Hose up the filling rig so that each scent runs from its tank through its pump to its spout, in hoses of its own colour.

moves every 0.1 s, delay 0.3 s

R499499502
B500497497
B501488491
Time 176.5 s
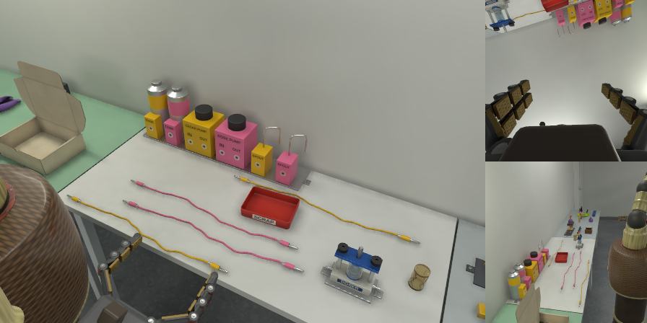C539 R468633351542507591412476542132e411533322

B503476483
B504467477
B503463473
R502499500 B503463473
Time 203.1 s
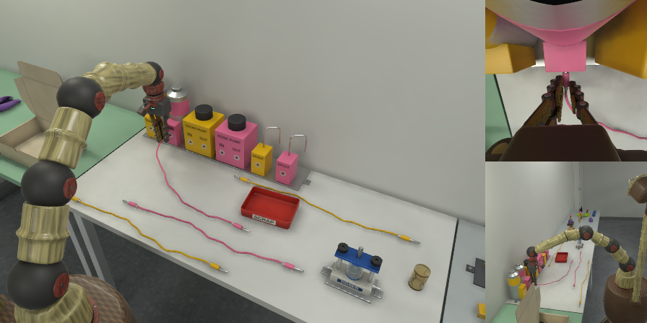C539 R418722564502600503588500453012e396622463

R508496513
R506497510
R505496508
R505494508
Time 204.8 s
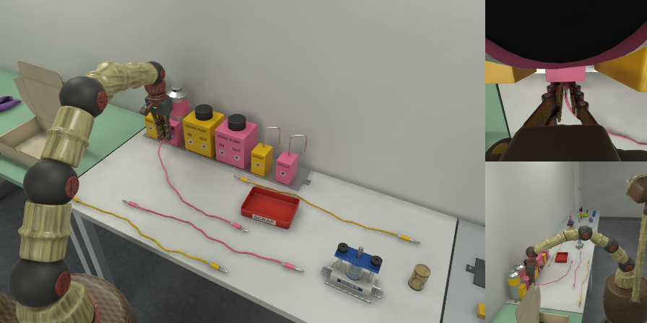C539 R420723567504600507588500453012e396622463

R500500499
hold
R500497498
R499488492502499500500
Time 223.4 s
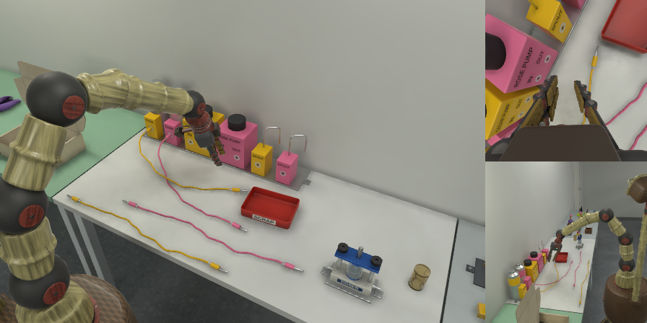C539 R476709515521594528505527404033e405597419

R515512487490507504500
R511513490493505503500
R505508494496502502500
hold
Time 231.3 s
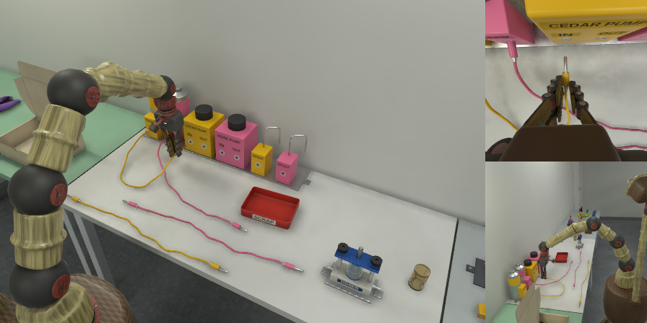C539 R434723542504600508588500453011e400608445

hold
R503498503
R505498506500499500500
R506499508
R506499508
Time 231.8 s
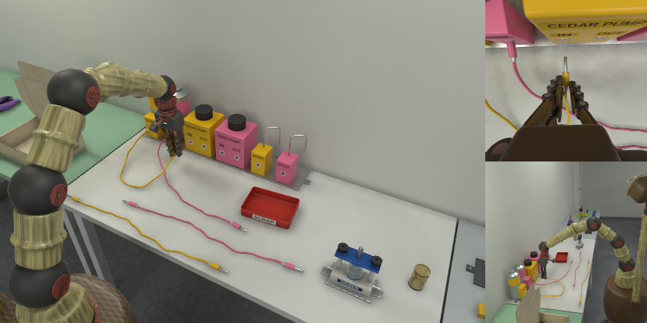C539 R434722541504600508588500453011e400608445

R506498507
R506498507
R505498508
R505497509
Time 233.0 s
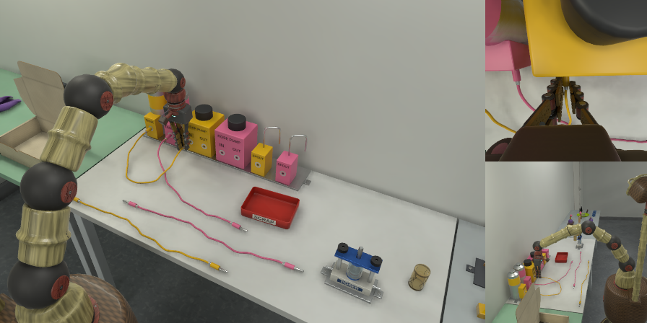C539 R440722552503600506589500454012e404616454

R509495515
R507495511505500498500
R506497510
R506498510
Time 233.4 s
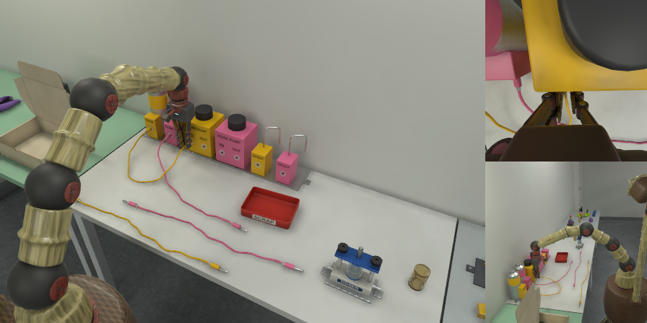C539 R441722555502600503589500454012e406620458

R506497510
R506496510
hold
hold
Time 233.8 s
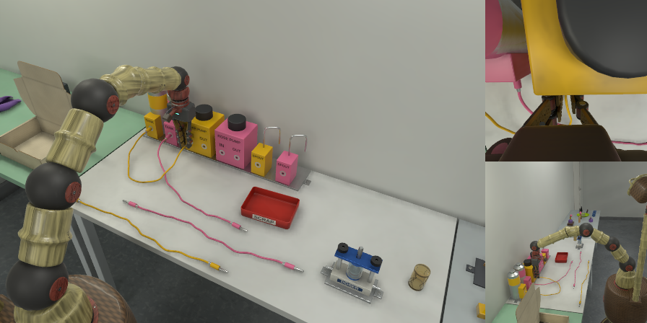C539 R442723555502600504589500454011e407621459

R505496506
R503496503
R501497500
R499497497503500498521
hold
R499497497
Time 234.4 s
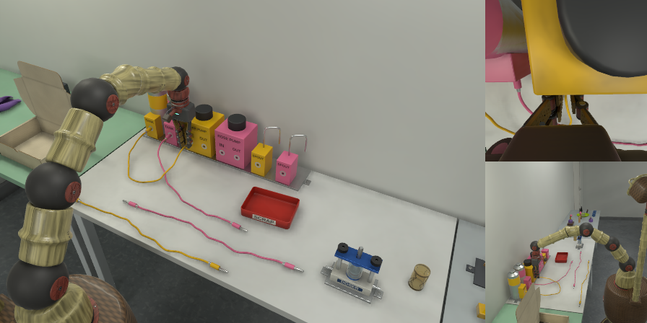C539 R442723555503600505589500454011e406620458

hold
hold
R500498498
hold
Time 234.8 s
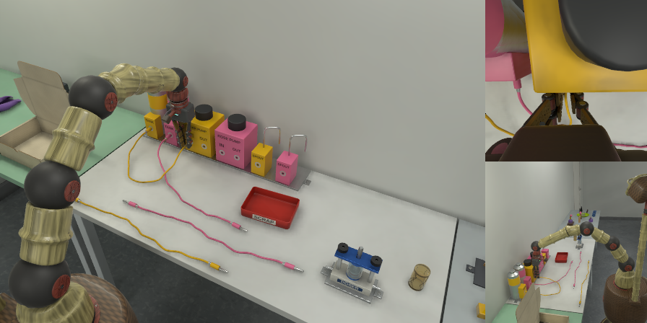C539 R442723555504600507589500454013e405618456

hold
R500496497
R499488491502501500500
R498479485503503499500
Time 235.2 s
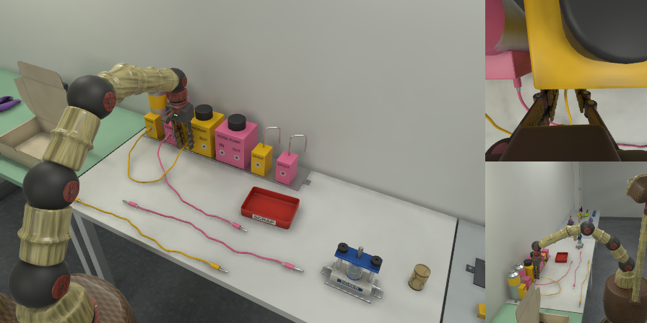C539 R441722554504600507589500454032e405617455

R500474478507506498500
R504477474510509496500
R509482473512511496500
R511486476513511496500
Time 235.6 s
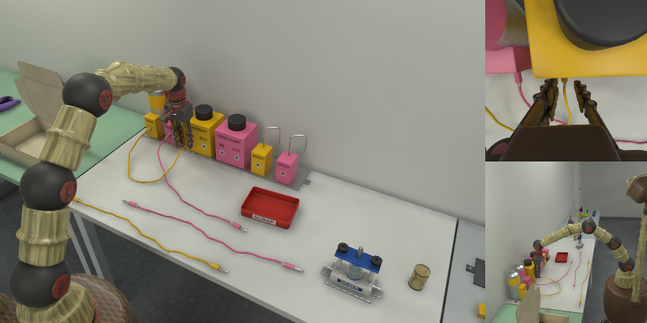C539 R441718551505599509588500452032e403613451

R513491477513511497500
R513493478513512497500
R514493477513512498500
R515493475513512499500
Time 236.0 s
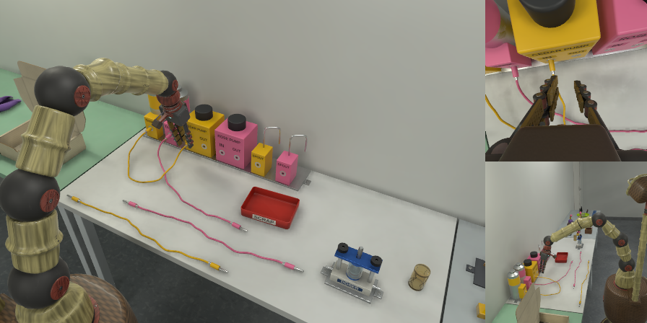C539 R444711541513596526580505440032e399601433

R516494473512513500500
R518495472511514501500
R518496470510515502500
R519496468509516503500
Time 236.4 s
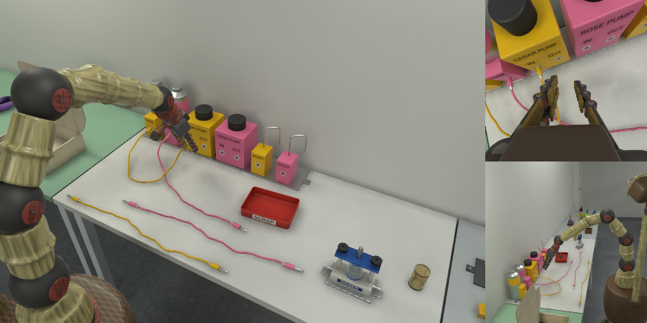C539 R449708533521590539570514430033e396595419

R520496467508516503500
R521497467507516504500
R521499466505517505500
R521499465504517506500
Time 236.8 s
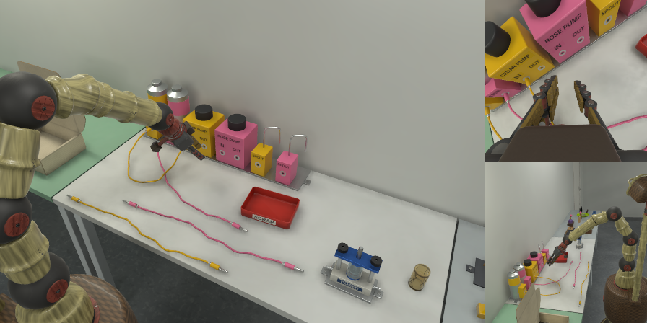C539 R457707519530582549551530419032e393592408

R521498465503517507500
R521499465502517508500
R520500467500516508500
R519501468499516509500
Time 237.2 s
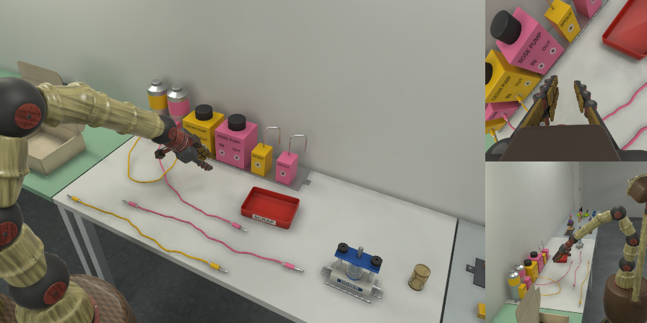C539 R466707505536580548527541413032e391591401

R518501469497515510500
R517502470495515510500
R515503473494514510500
R514502475493513511500
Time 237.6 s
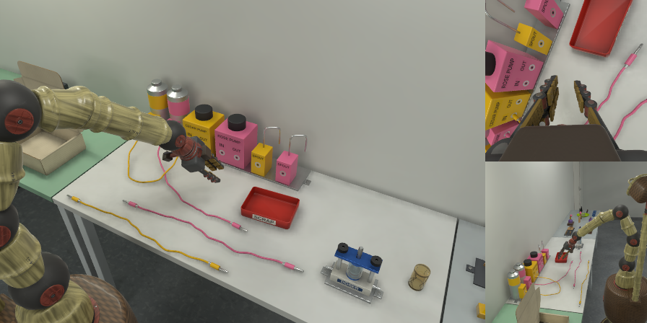C539 R475707490536584541500544410032e392590397

R513502477491512511500
R512503478490512511500
R511504479490512510500
R511505479490511510500
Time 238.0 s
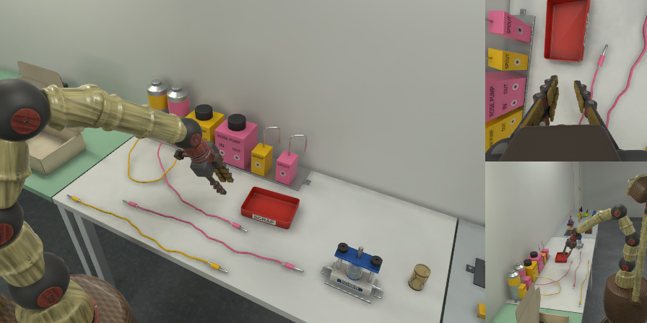C539 R481709479529592527474535410033e396590398

R510507480490511509500
R509508482490510508500
R506511486492508506500
R505513489494506504500
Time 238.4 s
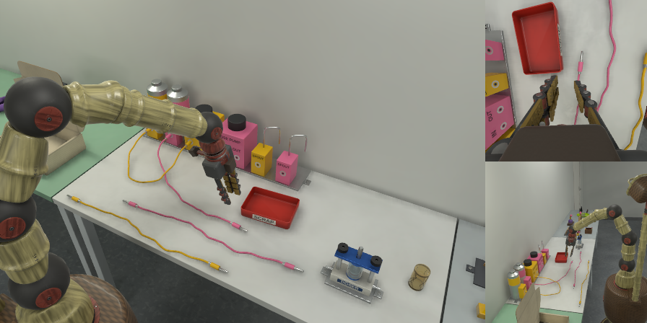C539 R487711469517598510455516412033e404592403

R502508494
R500502498499501500500
R498498499
hold
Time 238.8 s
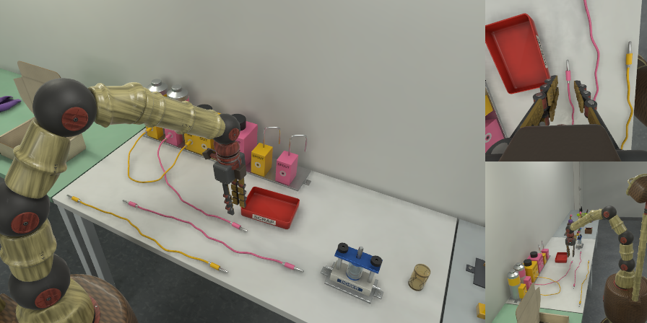C539 R490716463507600496443501418032e413596409

hold
hold
R499498500
R498498501
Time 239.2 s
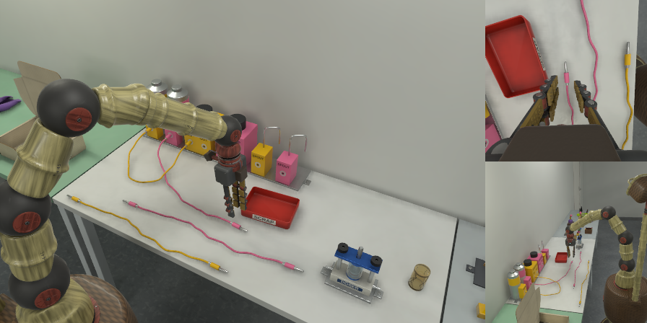C539 R490717463507600495442500418032e413596409

hold
hold
hold
R496508500
R493518501
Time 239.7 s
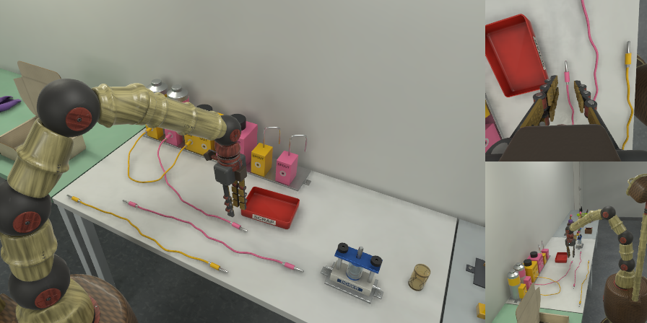C539 R490717463507600495442500418032e413596409

R493525502500499500500
R494526502
R496524501
R498520500
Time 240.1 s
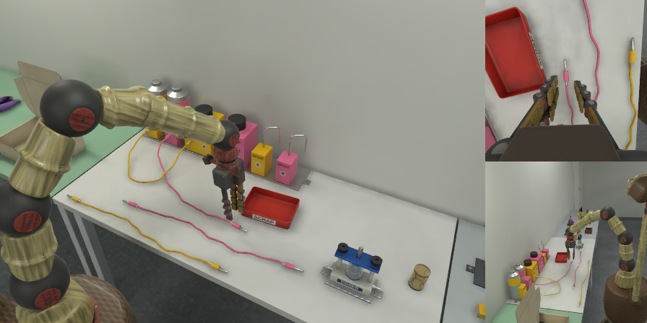C539 R488722464507600495442500418032e414597410

R499514499
R499510499
R499504499
hold
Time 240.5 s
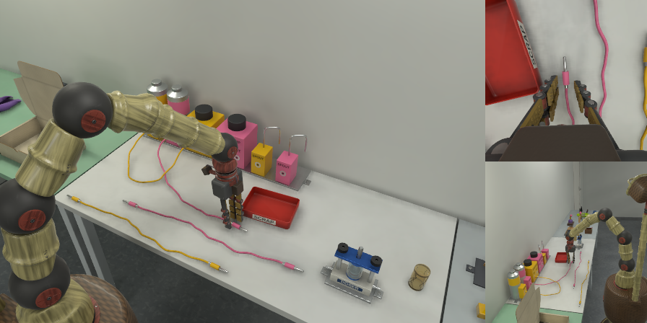C539 R487733464507600495443500418032e417600414

R498503499499500500467
hold
hold
R498503498499500501500
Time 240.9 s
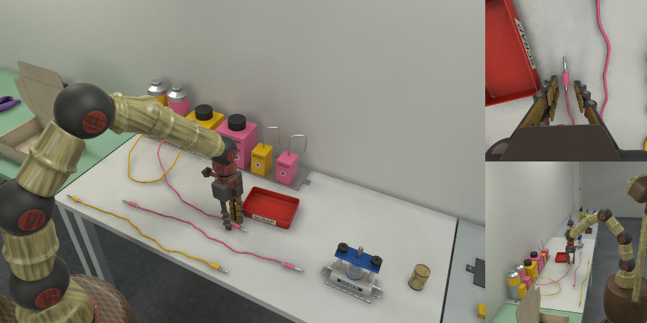C539 R488734464508600496443501418032e418601414

hold
hold
hold
hold
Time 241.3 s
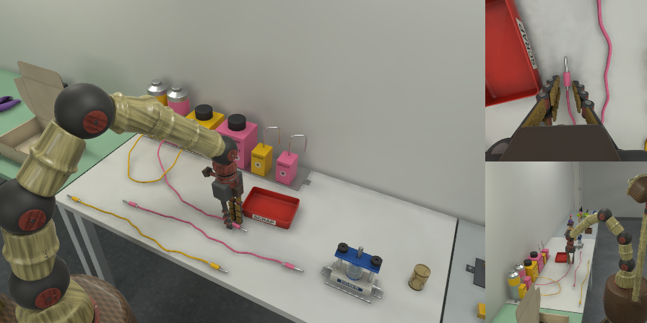C539 R488734465508600496443501418025e418601414

hold
hold
hold
hold
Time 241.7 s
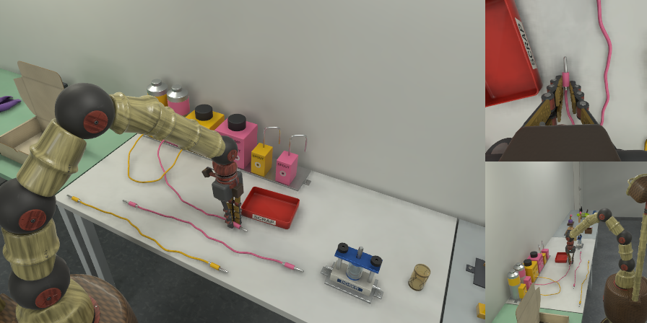C539 R488734465508600496443501418012e418601414

hold
hold
R497490498500499500500
R497479500501498499500
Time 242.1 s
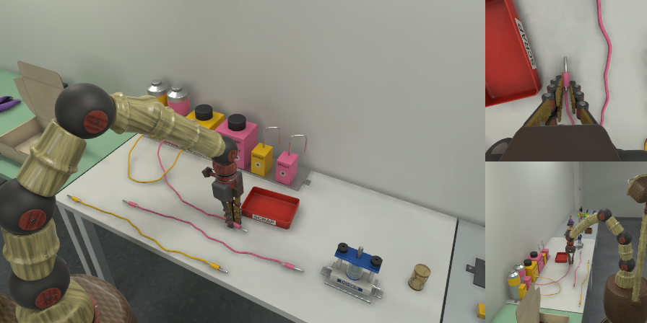C539 R488734464507600496443501418012e418601414

R497466504504495496500
R495463508506492494500
R494467511509490491500
R494475512510489490500
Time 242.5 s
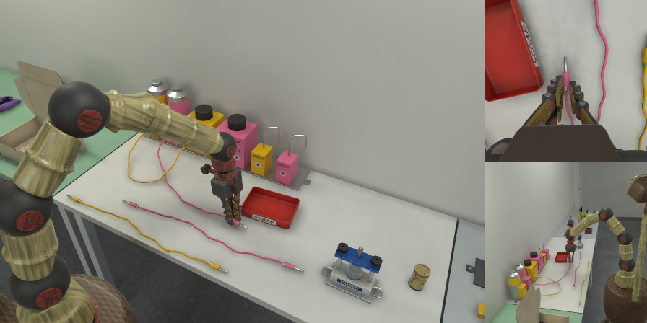C539 R487729465509600497445503417011e416599412

R495481512510488489500
R495485513509488488500
R494489514508488488500
R493490514508488488500
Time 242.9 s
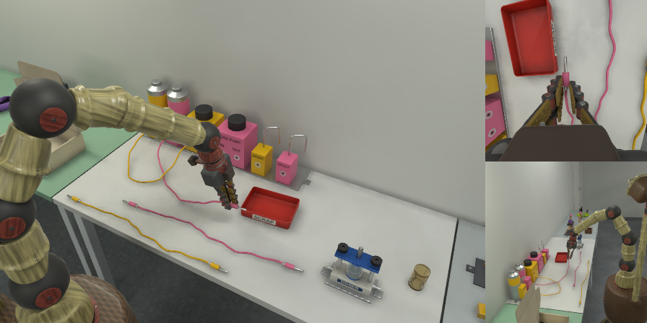C539 R485717470522597513460521411011e404593404

R492490515507487488500
R491491515505486488500
R491491517502485489500
R491493518501484489500
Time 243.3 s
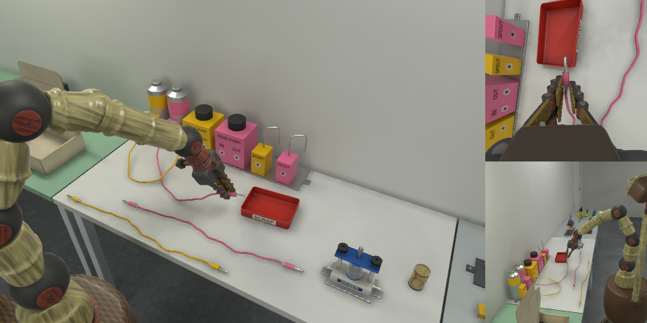C539 R483712476535589529482537409011e395591398

R490495519499484490500
R489496520498484491500
R489496521496483492500
R489498520495483493500
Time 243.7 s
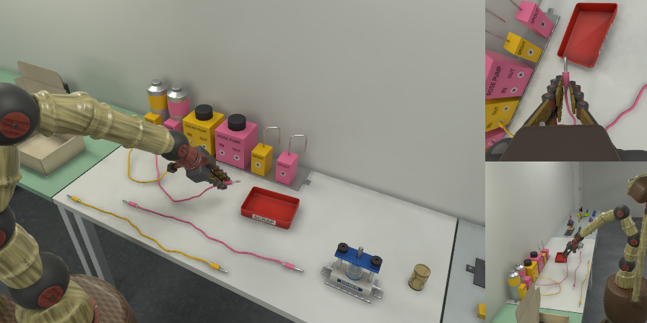C539 R479710484541582540510540409011e391591395

R489499520494483494500
R489500520492484495500
R489501520491484496500
R489503519490484497500
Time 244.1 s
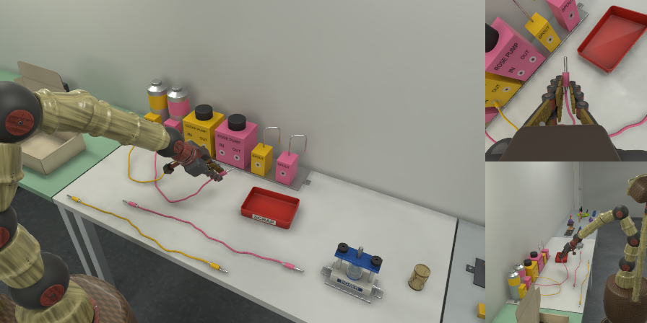C539 R474709493540580545537531412011e391591397

R489504518490485499500
R490504516489485501500
R491506515488486502500
R492507514487487503500
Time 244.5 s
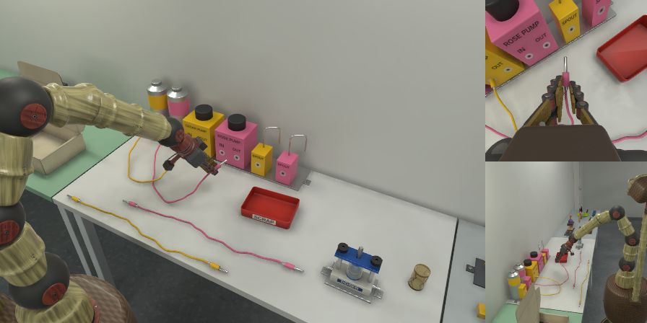C539 R470710502534584542558516420011e394592403

R493508513487487505500
R493508513487488506500
R494509514487488506500
R495509515487488506500
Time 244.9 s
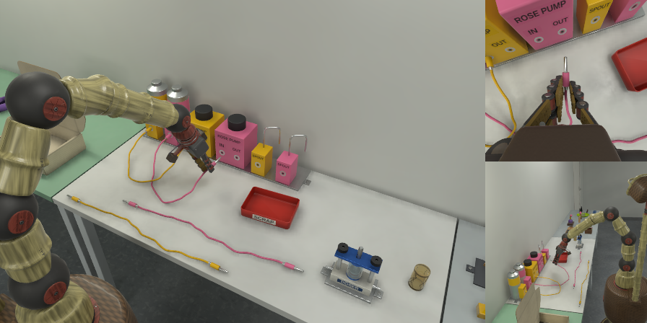C539 R466713508525591533571505430011e399594412

R498510518489489507500
R501510520491491506500
R505508520494494504500
R506505517498497502500
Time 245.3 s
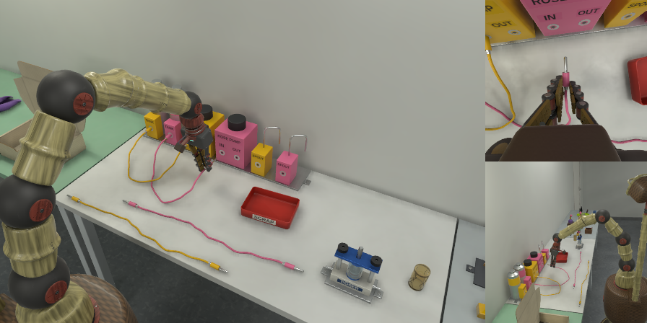C539 R463718515510598515584499446011e406599425

R504502509500499501500
hold
hold
hold
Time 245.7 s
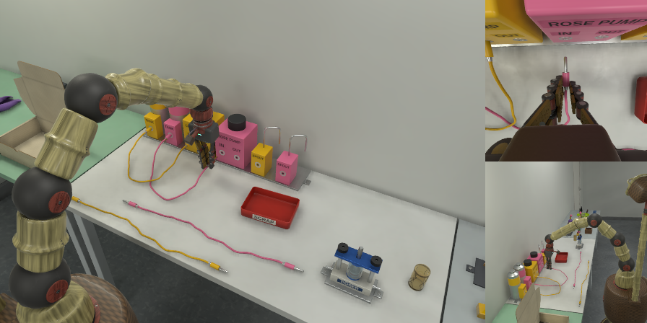C539 R465722524504600507588500453011e412607437

hold
hold
R501498498
hold
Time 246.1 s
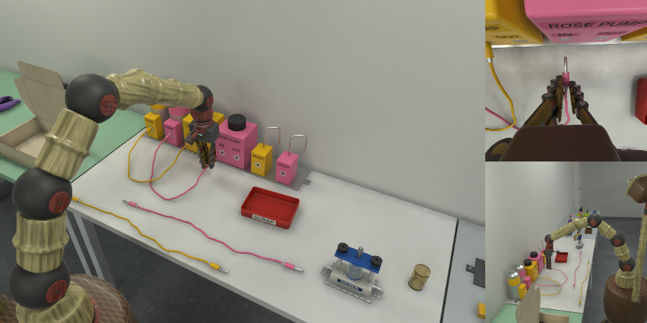C539 R465722524504600508588500453011e413607437

hold
hold
R503499503499499500500
R505499507
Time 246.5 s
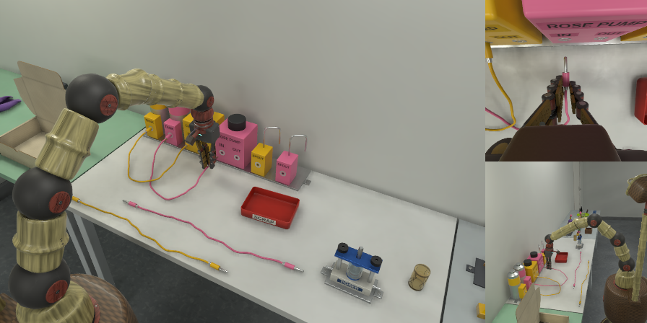C539 R466722524504600507588500453011e413607437

R506499509499499500500
R505498508
R505498507
R505498508
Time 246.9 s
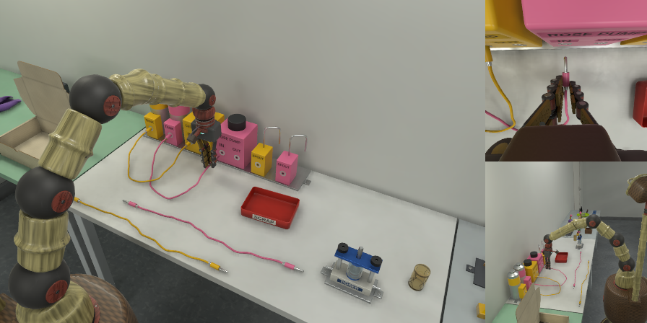C539 R467723526503600506589500454011e414609439

R505498508
R505498508
R505497509
R506497509
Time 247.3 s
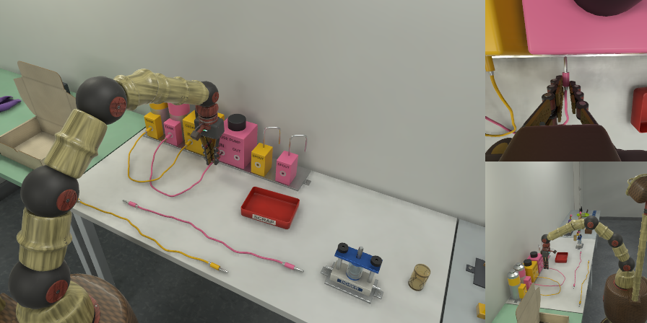C539 R469723530504600506589500454011e416611442

R506496509501500500500
R507496511
R507496512
R509495514
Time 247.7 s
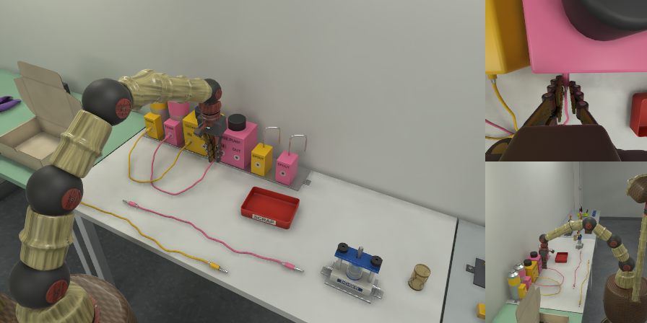C539 R471722533503600505589500454011e417614445

R510495517
R510494517
R508495512
R508496512
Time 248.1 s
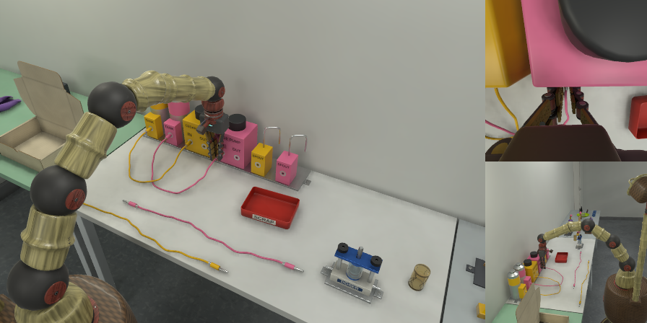C539 R473722536502600504589500454012e420618449

R507497511
R507498510
R507497510
R506496510
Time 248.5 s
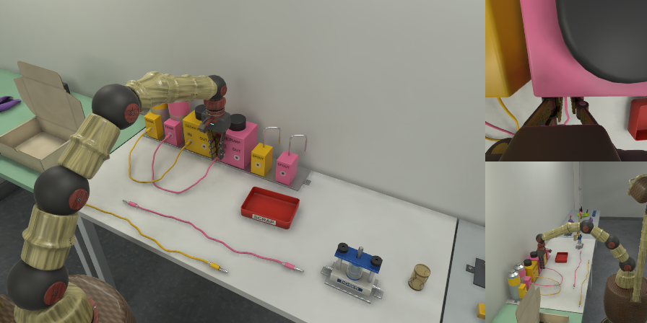C539 R473723537501600502589500454012e421620451

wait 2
R505496506
R503497503
R501497500
R500498497503500498521
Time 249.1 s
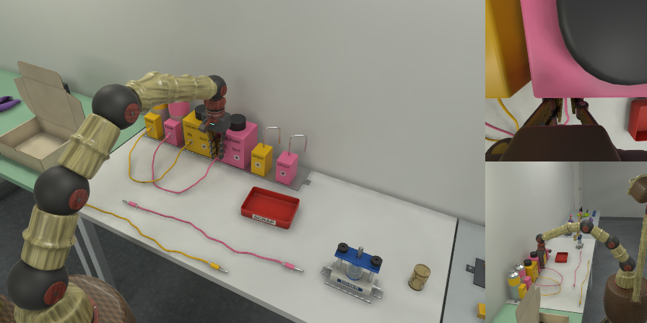C539 R473723538501600503589500454011e421620451

R499498497
hold
hold
hold
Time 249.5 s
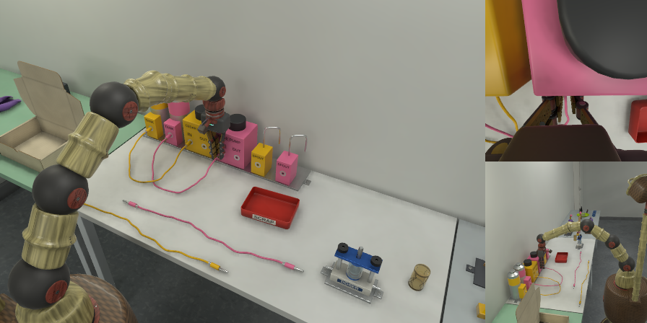C539 R473723537502600505589500455011e420618449

hold
R500498498
hold
R500497498
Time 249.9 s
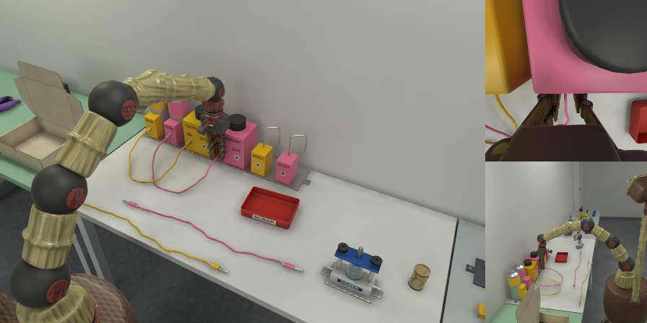C539 R473723537503600506589500454026e419617448

R496488493501499500500
R491479487503498499500
R486475482506495496500
R482477480509492493500
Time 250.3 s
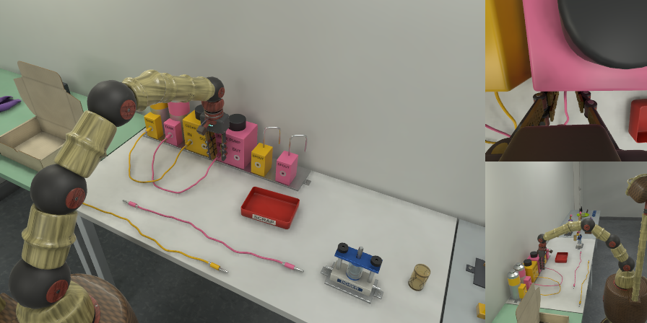C539 R473722537503600506589500455032e419616448

R481482482510490492500
R482487484511489491500
R483492487511489491500
R483493487510489490500
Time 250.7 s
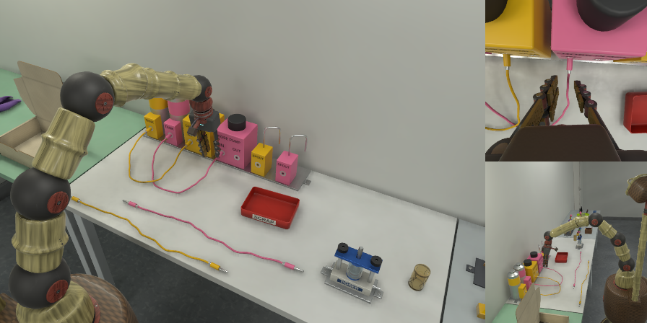C539 R467713529510598517593497463032e411605436

R482494487509488490500
R480494485508487489500
R479494484506487489500
R477495483505486490500
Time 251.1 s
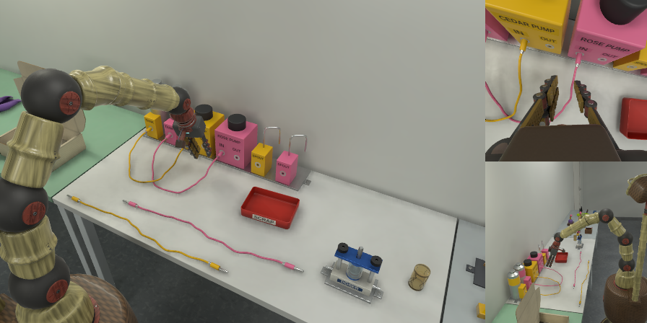C539 R459710524519592535597488478032e401597421

R475497482503485490500
R475497481501485490500
R473497481499484491500
R473498481498484491500
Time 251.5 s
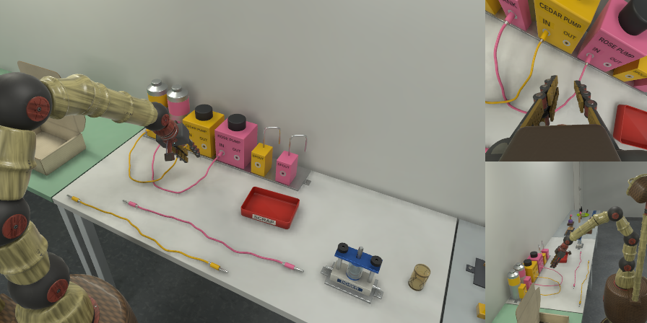C539 R449708517525584548596473496032e392592408

R473499480496484492500
R472499480495484493500
R472499480493484494500
R473501480492484496500
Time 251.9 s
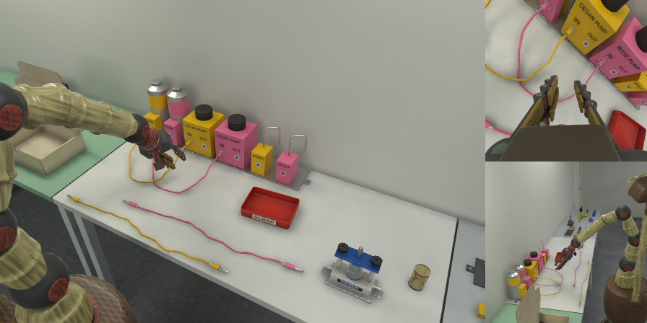C539 R438707509525581553589459519032e385590397

R475501481490484497500
R476501482489485498500
R477502483488486500500
R479502484487487502500
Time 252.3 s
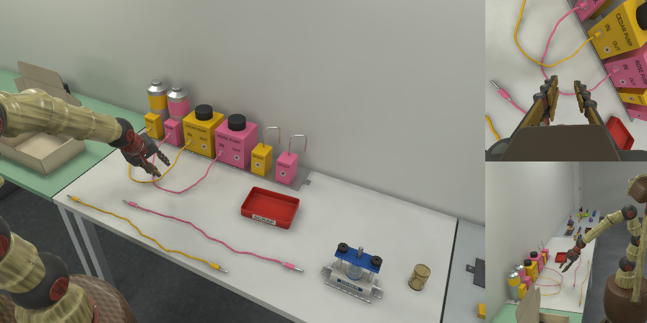C539 R426708501520584550578455544032e380589388

R480502486486487503500
R482502487485488504500
R483503487485489505500
R484504487486489506500
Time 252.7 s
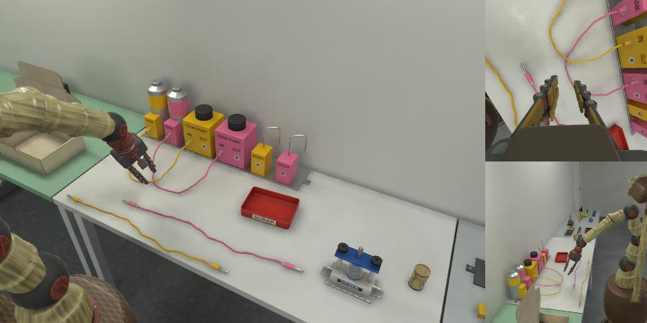C539 R416709494512592537566465566032e379588385

R484506488487489507500
R486507489488490506500
R489511490490492505500
R492512493493494504500
